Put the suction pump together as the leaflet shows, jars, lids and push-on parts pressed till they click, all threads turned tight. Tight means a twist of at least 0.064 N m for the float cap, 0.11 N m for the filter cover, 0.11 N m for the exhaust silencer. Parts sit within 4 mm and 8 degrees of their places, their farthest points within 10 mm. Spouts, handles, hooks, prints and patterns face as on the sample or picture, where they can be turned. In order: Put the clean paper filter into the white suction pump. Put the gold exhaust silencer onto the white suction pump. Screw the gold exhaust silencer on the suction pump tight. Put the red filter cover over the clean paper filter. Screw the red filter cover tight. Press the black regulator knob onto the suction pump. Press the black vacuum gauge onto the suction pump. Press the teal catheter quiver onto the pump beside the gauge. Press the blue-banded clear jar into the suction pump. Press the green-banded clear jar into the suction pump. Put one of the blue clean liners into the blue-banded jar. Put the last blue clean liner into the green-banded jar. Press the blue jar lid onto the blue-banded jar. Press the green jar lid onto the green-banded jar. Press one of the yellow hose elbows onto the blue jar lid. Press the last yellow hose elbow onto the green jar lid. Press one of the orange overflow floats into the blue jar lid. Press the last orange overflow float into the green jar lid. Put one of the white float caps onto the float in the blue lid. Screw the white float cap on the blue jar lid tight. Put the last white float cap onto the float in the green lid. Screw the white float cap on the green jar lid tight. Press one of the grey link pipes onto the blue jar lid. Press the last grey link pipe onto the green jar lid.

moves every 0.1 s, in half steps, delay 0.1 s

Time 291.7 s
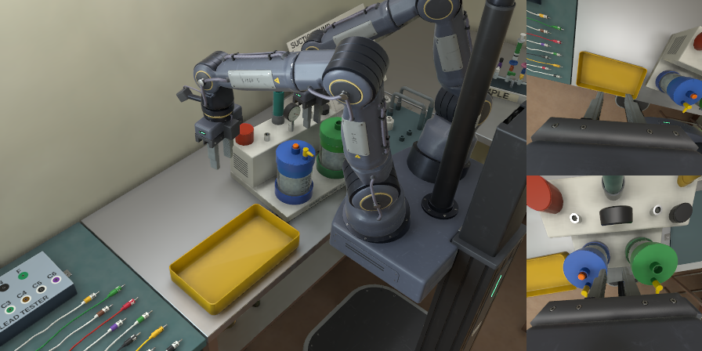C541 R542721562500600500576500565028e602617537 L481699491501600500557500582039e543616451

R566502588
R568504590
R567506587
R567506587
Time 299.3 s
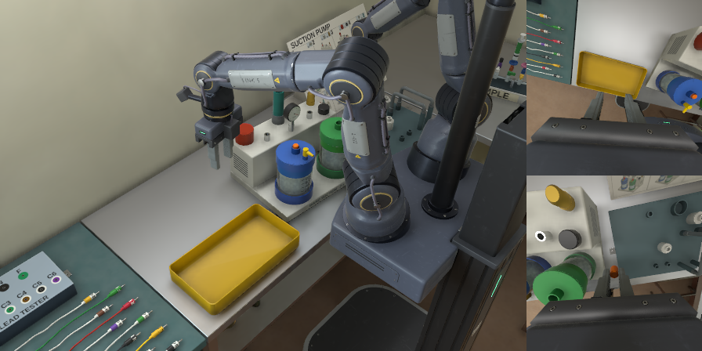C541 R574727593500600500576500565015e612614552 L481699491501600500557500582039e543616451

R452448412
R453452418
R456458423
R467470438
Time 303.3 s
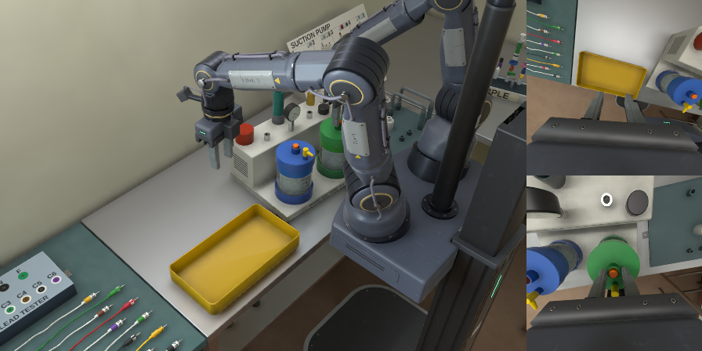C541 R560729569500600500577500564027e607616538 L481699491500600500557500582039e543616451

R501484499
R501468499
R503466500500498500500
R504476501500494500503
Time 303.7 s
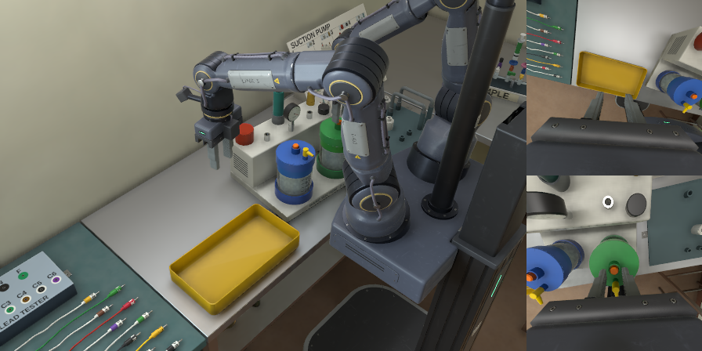C541 R560724569500600500576500565028e611614538 L480699491501600500557500582039e543616451

R507482507500486500500
R515484516500476500500
R533492535500470500500e527492530
R551502554500468500500e531492541
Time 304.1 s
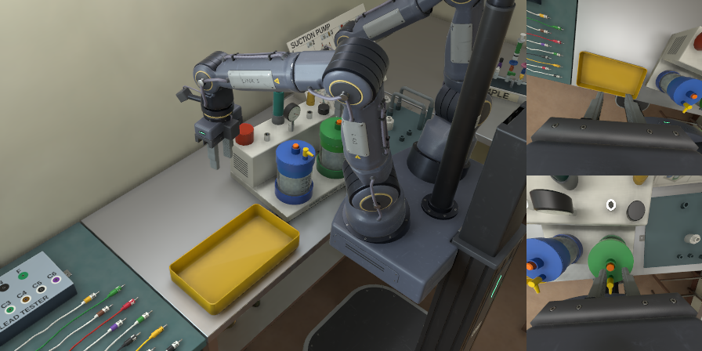C541 R563721573500600500565500576031e615613542 L480699491501600500557500582039e543616451

R565512568500468500500e531494549
R571520577500472500500e527498554
R574528579500476500500e520502553
R576532581500476500500e513504552
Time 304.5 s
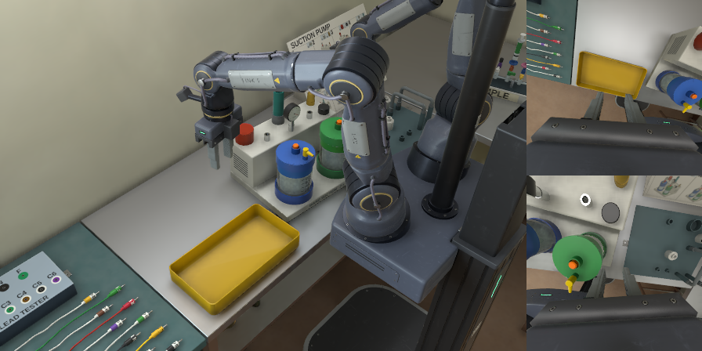C541 R577725589500600500547500588031e621613554 L481699491500600500557500582039e543616451

R574536579500478500500
R568538577501480501500
R568542577503478500500
R568542574501478499500
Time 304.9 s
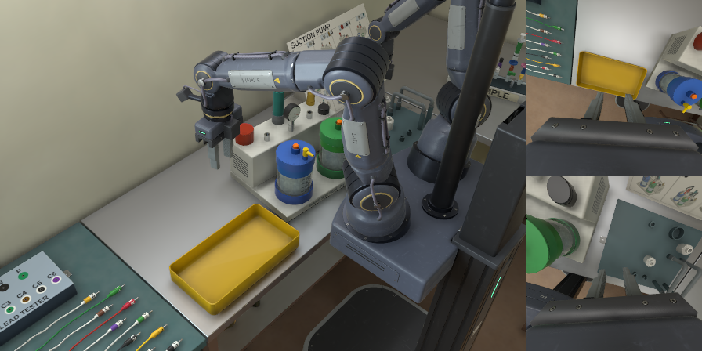C541 R592734606500600500532500595031e622615566 L481699491500600500557500582039e543616451

R567548573500478500500
R567556573501474501500
R560560564503472500500
R553562552501472499500
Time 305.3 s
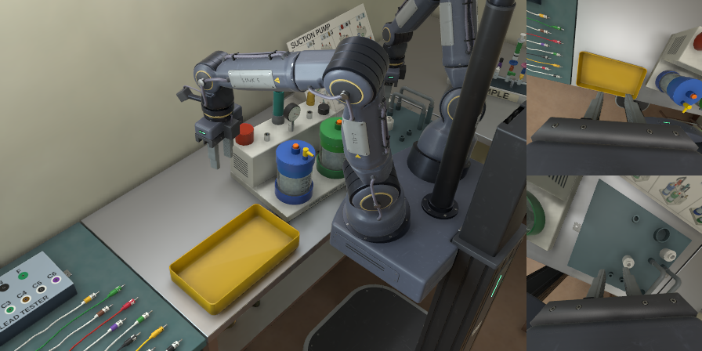C541 R606746622500600500513500599031e620621582 L481699491500600500557500582039e543616451

R535552533500476500500
R520542520501480501500
R510536509501488501500
R506540502
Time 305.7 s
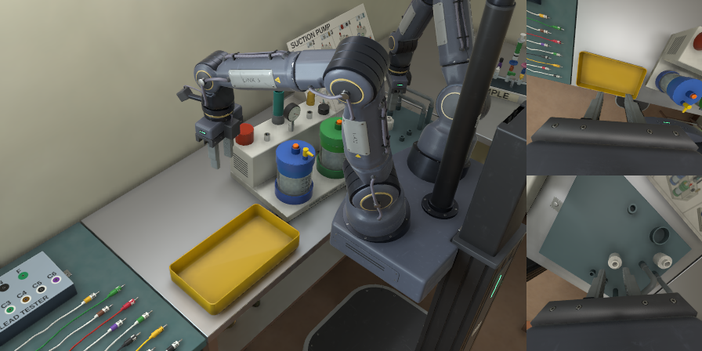C541 R611757627500600500499500600031e620628592 L481698491500600500557500582039e543616451

R503538500
R503530500
R501516499
hold
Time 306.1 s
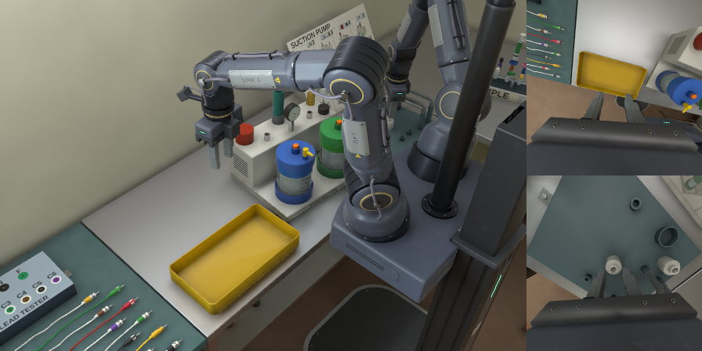C541 R611763627500600500498500600031e618632597 L481699491500600500557500582039e543616451

hold
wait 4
R499500499
hold
hold
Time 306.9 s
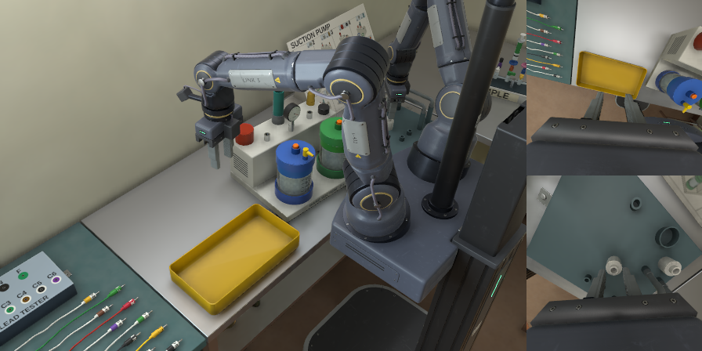C541 R611763627500600500499500600031e618633597 L481699491500600500557500582039e543616451

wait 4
R504510498
R505520497
R503522497
R500518497
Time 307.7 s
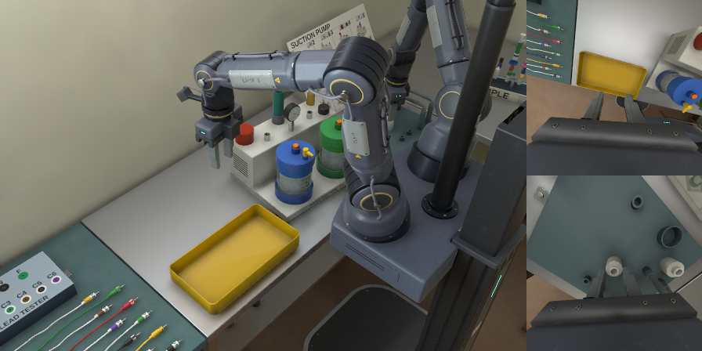C541 R612766627500600500499500600031e617635600 L481699491500600500557500582039e543616451

R500510500
hold
hold
R501500499500500500496
hold
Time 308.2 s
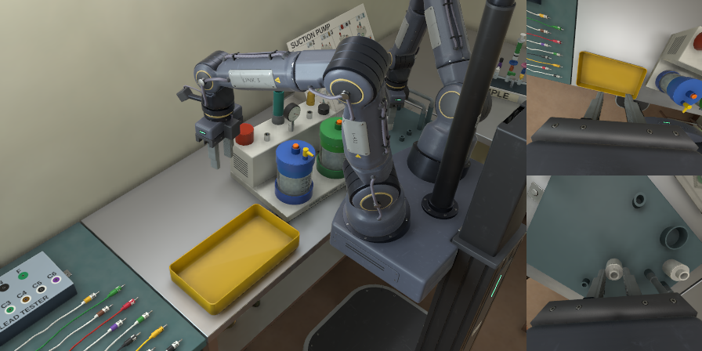C541 R611768627500600500499500600031e617636601 L481699491500600500557500582039e543616451

hold
R501498499500500500496
hold
R501498499500500500496
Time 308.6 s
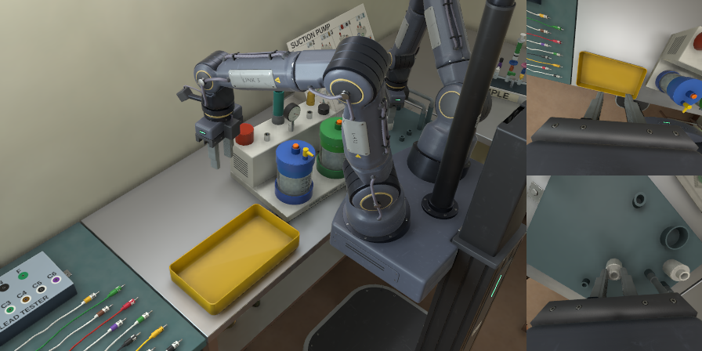C541 R611768627500600500499500600022e617636601 L481699491500600500557500582039e543616451

hold
R501498499500500500496
hold
hold
R501500499
R501500499500500500496
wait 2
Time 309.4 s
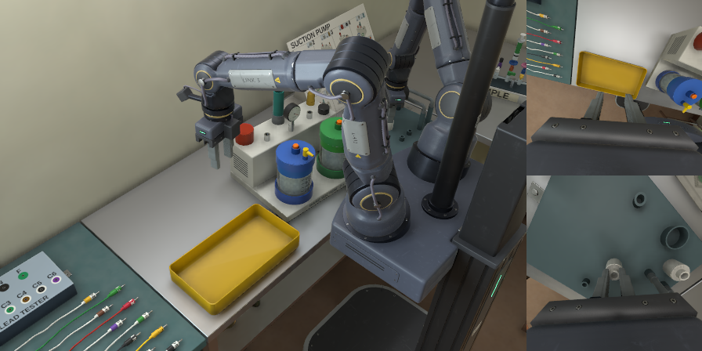C541 R611768627500600500499500600017e617636601 L481699491500600500557500582039e543616451

R501480499
R501458499500498500500e501472469
R500430497500490500500
R495410493500478500500
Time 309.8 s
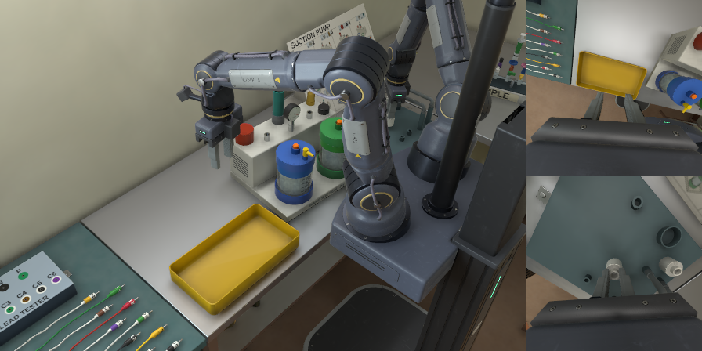C541 R611760627500600500496500600017e618630595 L481699491500600500557500582039e543616451

R486396485500470500500
R477394474500464500500
R465402461500462500500
R453412450500462500500
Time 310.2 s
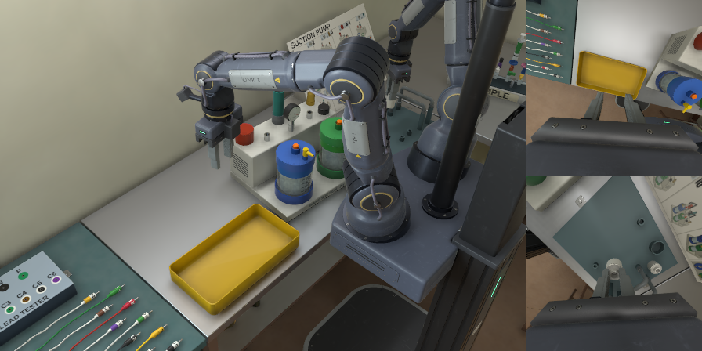C541 R606738622499600500471500596017e629619578 L481699491500600500557500582039e543616451

R441422440500464500500
R437434433500466500500
R431446428499468499500
R429454426499472499500
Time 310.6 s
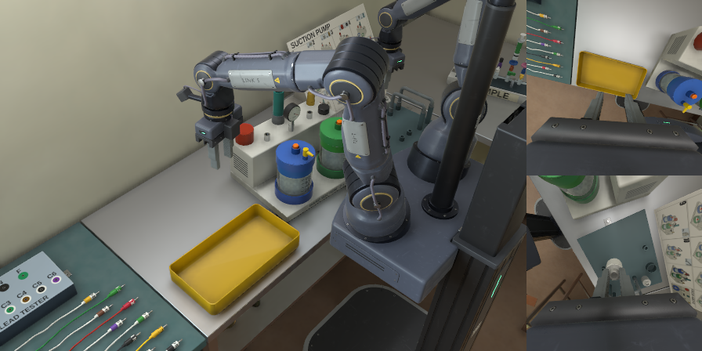C541 R592724608500600500447500585017e638615568 L481699491500600500557500582039e543616451

R425460422500472500500
R424466419499472501500
R424472419499474501500e471494485
R423476421499476501500
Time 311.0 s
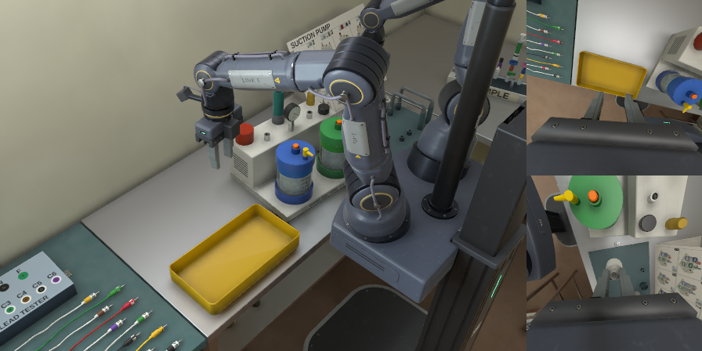C541 R576716591500600500431500572017e636614565 L481699491500600500557500582039e543616451

R422480420499474501500
R423484418500474500500
R423488418500474500500
R422490420499472501500
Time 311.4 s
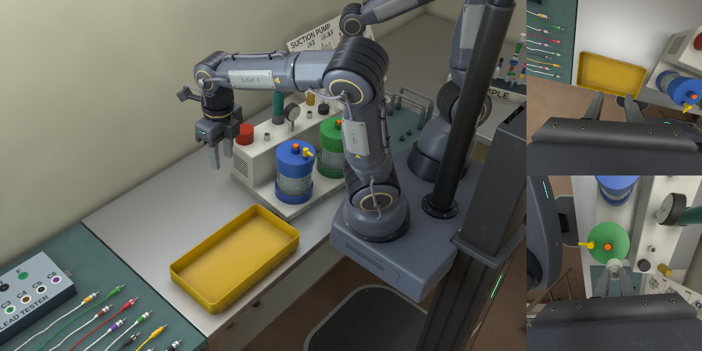C541 R558712573501600501418500557017e624614562 L481699491500600500557500582039e543616451

R423492421499472501500
R423494418499470501500
R423498418499466501500e430512470
R426500424499464501500
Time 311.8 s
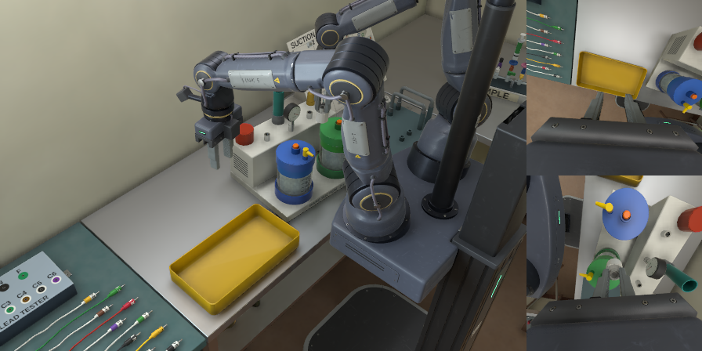C541 R541712556501600500407501537017e610615557 L480699491500600500557500582039e543616451

R435502432499462501500
R449506446499462501500
R467506465500466503500
R479506476501472501500
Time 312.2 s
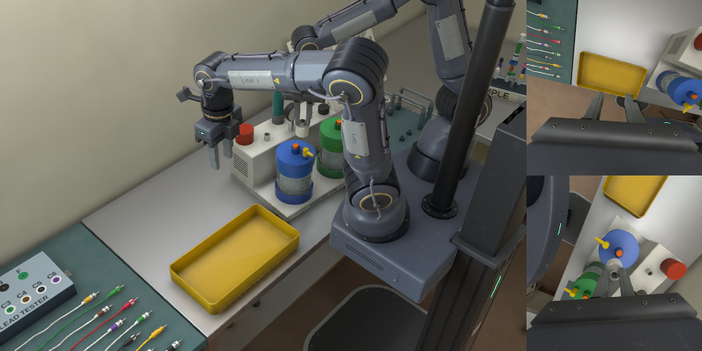C541 R529713544500600500401500510017e599619553 L480699491500600500557500582039e543616451

R489504485500482500500
R495504493500490500500
R500512497499494501500
R501518499
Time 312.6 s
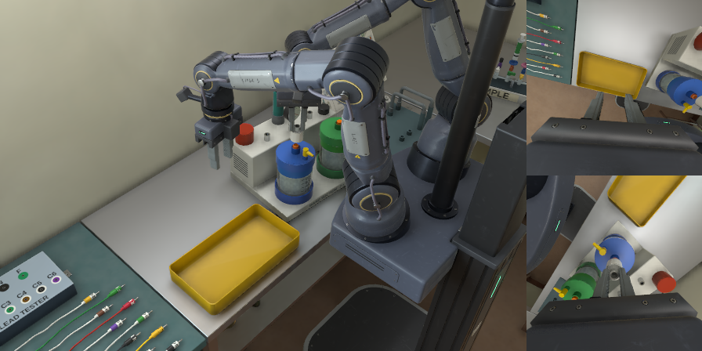C541 R527715542500600500400500500017e596620553 L480699491500600500557500582039e543616451

R503514500
R503504500
hold
hold
hold
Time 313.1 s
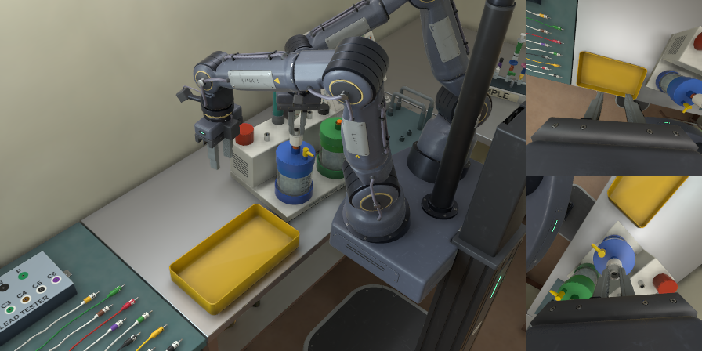C541 R527716541500600500400500500017e595621553 L480699491500600500557500582039e543616451

hold
hold
R504498501
hold
hold
hold
R503500500
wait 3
R503502500
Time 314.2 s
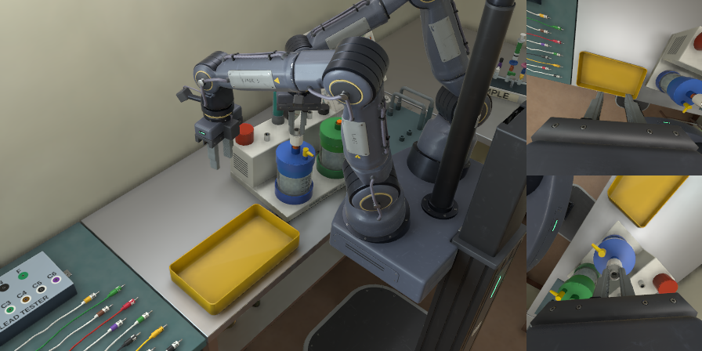C541 R527717542500600500400500500017e595621553 L480699491500600500557500582039e543616451

R501506501
R501514501
R504520501
R504522501
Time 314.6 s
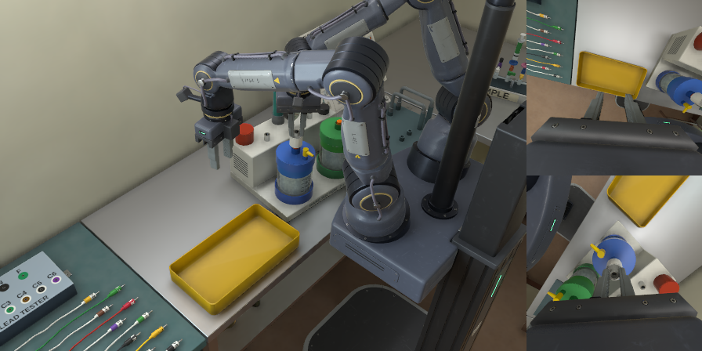C541 R527720542500600500400500500017e594621553 L480699491500600500557500582039e543616451

R503520500
hold
R503502500
hold
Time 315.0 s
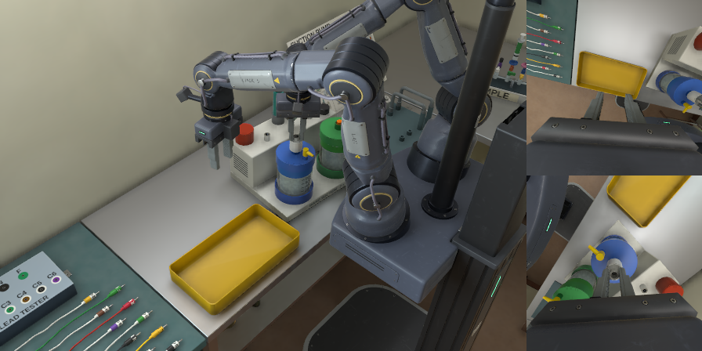C541 R527722542500600499400500500017e593622553 L481699491500600500557500582039e543616451

hold
R503502500500542500500
R504502501500586500500e499496462
R504502501501602499500
R503502500501606499500
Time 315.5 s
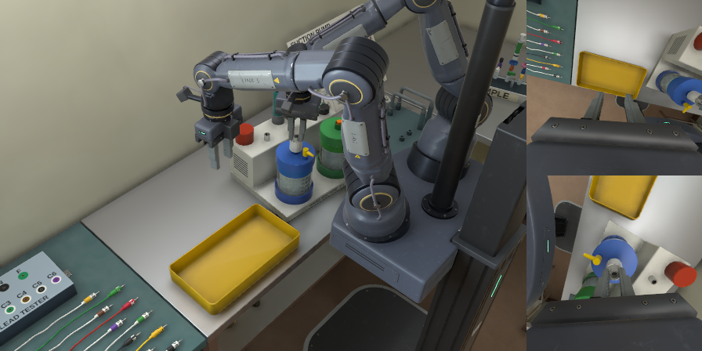C541 R527722542500600499412500548017e593621547 L480699491500600500557500582039e543616451

R504502501500604500500
R504502501500602500500
R503502500500606500500
R503502500500604500500e498506451
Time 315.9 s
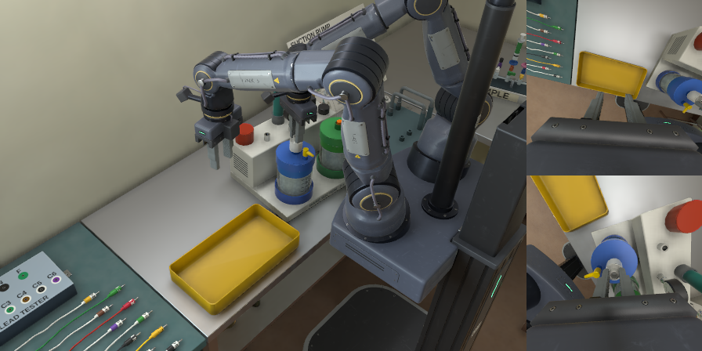C541 R527722542500600500471500596017e593621539 L480699491501600500557500582039e543616451

R503502500500602500500
R503502500501604499500
R503502500500604500500
R503502500500606500500
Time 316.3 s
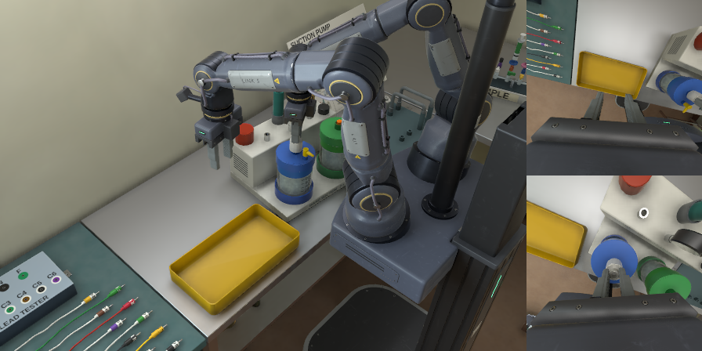C541 R527722542500600500546500589017e593623530 L480699491501600500557500582039e543616451

R503502500500604500500
R503500500500604500500e494516449
R503502500500602500500
R503502500500604500500
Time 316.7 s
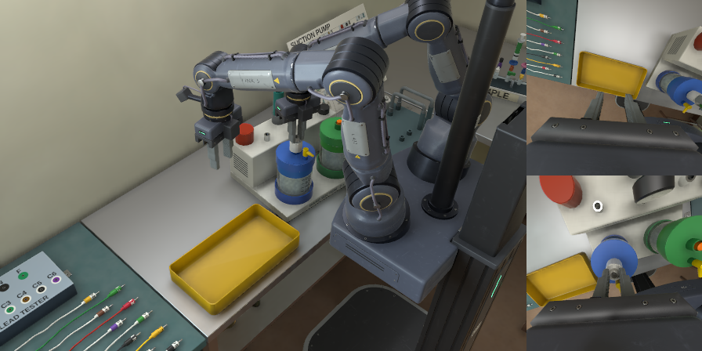C541 R527723542500600500595500531017e592626520 L480699491500600500557500582039e543616451

R503502500500604500500
R503502500501604499500
R503502500501604499500e493528451
R503502500500604500500
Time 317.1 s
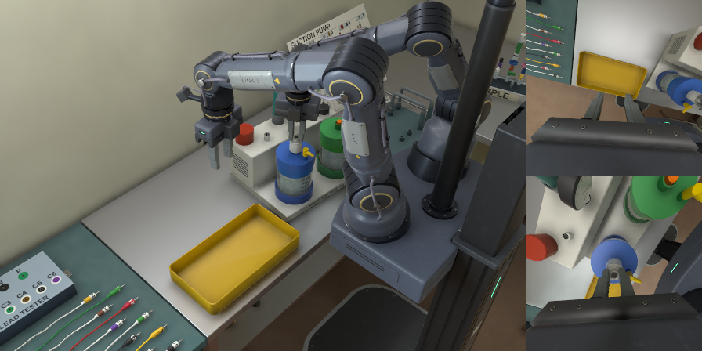C541 R527723542500600500590499457017e590630511 L480699491500600500557500582039e543616451

R503502500501604501500
R503500500501598501500
R503500500500560500500
R503500500500522500500
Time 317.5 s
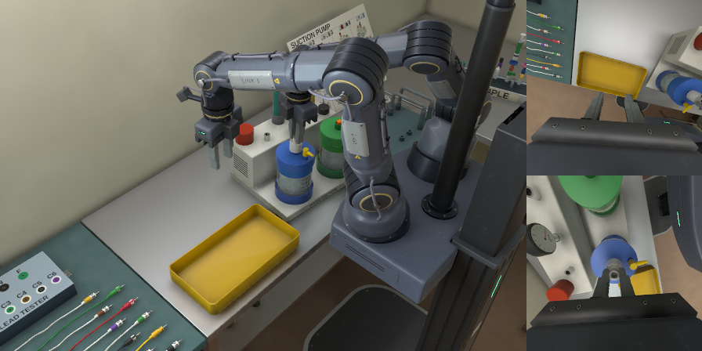C541 R527723542500600500546500411017e589635504 L480699491500600500557500582039e543616451

hold
hold
hold
hold
R503500500500500500510
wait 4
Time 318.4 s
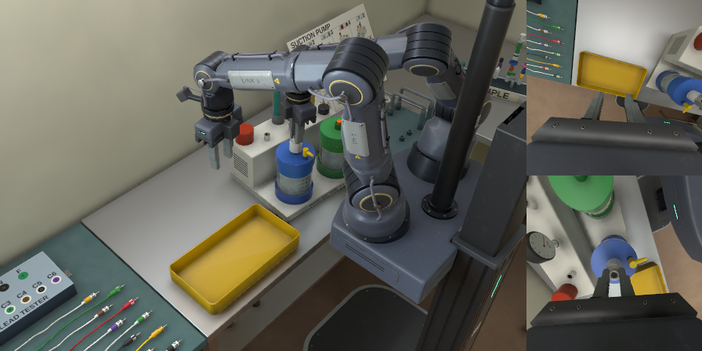C541 R527723542500600500544500410021e589635504 L480699491500600500557500582039e543616451

hold
R503498500500476500500e500498503
R504498501500436500500
R504498501500408500500
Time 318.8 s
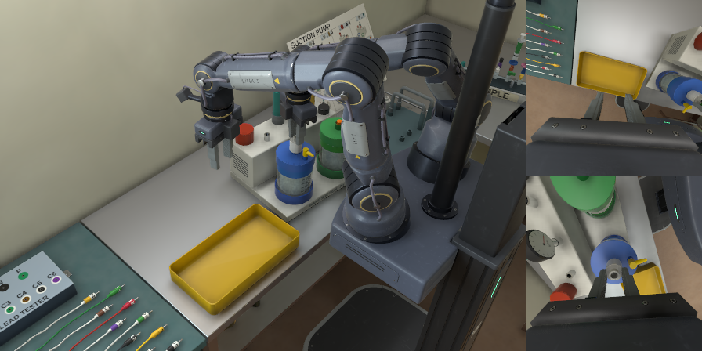C541 R527723542500600500556500417027e589634506 L480699491500600500557500582039e543616451

R503498500500398500500
R503498500500398500500e506476538
R503498500500398500500
R503498500500396500500
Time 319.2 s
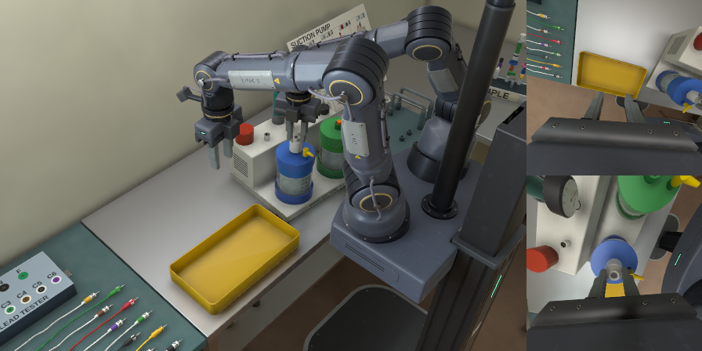C541 R527723542501600500598500478027e591628515 L480699491500600500557500582039e543616451

R503498500499398501500
R501498501499396501500e504484541
R503498500500396500500
R503498500500396500500
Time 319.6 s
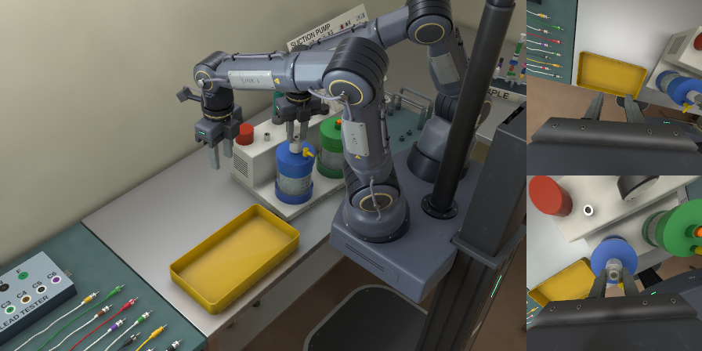C541 R527723542500600500585500552027e592624524 L481699491500600500557500582039e543616451

R503498500500398500500
R503500500500400500500
R503500500500398500500e501494538
R503498500500396500500
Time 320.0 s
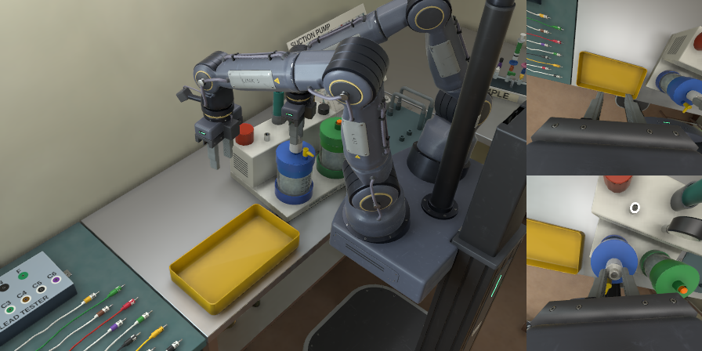C541 R527723542500600500525500597027e593622534 L480699491500600500557500582039e543616451

R503498500500396500500
R503498500500398500500
R503498500500400500500e501498535
R504500501500396500500
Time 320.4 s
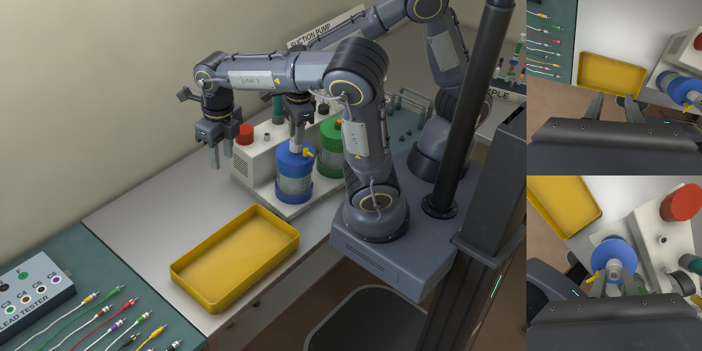C541 R527723542500600500450500587027e593622542 L480699491500600500557500582039e543616451

R503500500500396500500
R503498500500400500500
R503498500500398500500e498502533
R504498501500396500500
